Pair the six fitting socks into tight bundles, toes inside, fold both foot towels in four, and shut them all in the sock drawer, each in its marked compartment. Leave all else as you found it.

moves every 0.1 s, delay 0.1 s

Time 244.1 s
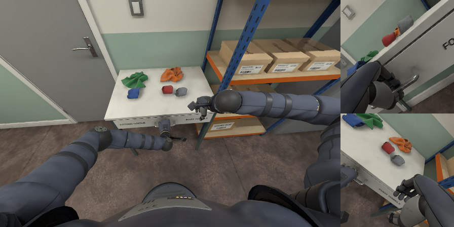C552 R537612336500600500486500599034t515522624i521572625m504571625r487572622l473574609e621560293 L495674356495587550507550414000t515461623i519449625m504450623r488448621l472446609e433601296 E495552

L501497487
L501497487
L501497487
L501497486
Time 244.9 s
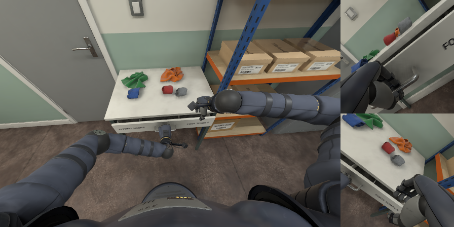C552 R537612336500600500486500599034t515522624i521572625m504571625r487572622l473574609e621560294 L496674346495587550507550414000t515461623i519449625m504450623r488448621l472446609e431604294 E495552

L501498483
L501498483
L501498483
L501498483
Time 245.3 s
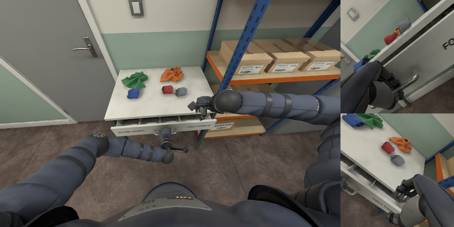C552 R537612336500600500486500599034t515522624i521572625m504571625r487572622l473574609e621560294 L497674340495587550507550414000t515461623i519449625m504450623r488448621l472446609e430606292 E495552

L502498483
L502498483
L501498482
L501498482
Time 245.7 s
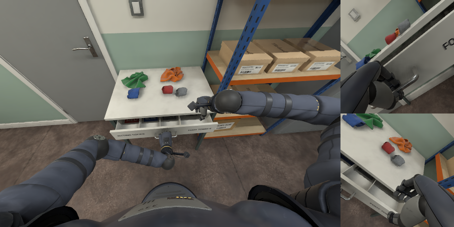C552 R537612336500600500486500599034t515522624i521572625m504571625r487572622l473574609e621560294 L498674333495587550507550414000t515461623i519449625m504450623r488448621l472446609e430608290 E495552

L502498483
L502498483
L501498482
L502498482500500499500
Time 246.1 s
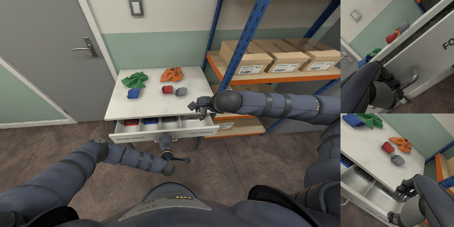C552 R537612336500600500486500599034t515522624i521572625m504571625r487572622l473574609e621560294 L498674327495587550507550414000t515461623i519449625m504450623r488448621l472446609e430610288 E495552

L502498482
L502498482
L501498483
L501498483
